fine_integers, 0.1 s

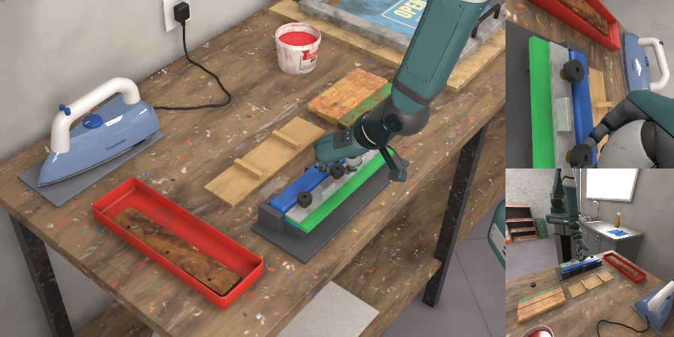R 463 300 80, 38 -22 -90, 33 94 -8, 11, tips 14 29 125, 15 67 126, 6 43 74. Base. Camera -442 640 955, 72 -14 -67, -20 -98 -1
46314,30045,7984,4370,26767,-2177,1142,1438,2882,12513,1475,6705,12603,619,4343,7447,0,0,0

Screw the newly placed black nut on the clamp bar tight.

46446,29973,7959,8570,28091,-2204,0,1597,3576,12253,1626,5552,12352,619,4343,7247,-1,0,-4
